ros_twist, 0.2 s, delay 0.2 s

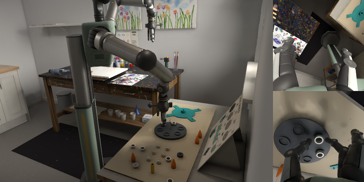R 428 -246 853, 0 3 -100, -1 100 3, 35, tips 0 -27 145, 23 90 138, 0 26 147, -23 94 137. L 426 387 1310, 0 0 -100, 0 -100 0, 126, tips 0 76 145, 23 -74 147, 0 -74 147, -23 -74 147. Base. Camera 267 -1434 1491, 0 94 -33, 100 -2 -5

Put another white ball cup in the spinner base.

right_twist: {linear: {x: -0.114, y: -0.179, z: 0.069}, angular: {x: 0.00, y: 0.00, z: 0.00}}
right_gripper: {position: 0.038}
right_thumb: {thumb_x: 0.000, thumb_y: 0.000, thumb_z: 0.000}
right_index: {index_x: 0.000, index_y: 0.016, index_z: -0.013}
right_middle: {middle_x: 0.000, middle_y: 0.000, middle_z: 0.000}
right_ring: {ring_x: 0.000, ring_y: 0.005, ring_z: -0.002}
left_twist: {linear: {x: -0.002, y: -0.001, z: 0.001}, angular: {x: 0.00, y: 0.00, z: 0.00}}
left_gripper: {position: 0.126}
left_thumb: {thumb_x: 0.000, thumb_y: 0.000, thumb_z: 0.000}
left_index: {index_x: 0.000, index_y: 0.000, index_z: 0.000}
left_middle: {middle_x: 0.000, middle_y: 0.000, middle_z: 0.000}
left_ring: {ring_x: 0.000, ring_y: 0.000, ring_z: 0.000}
cmd_vel: {linear: {x: 0.000, y: 0.000}, angular: {z: 0.00}}
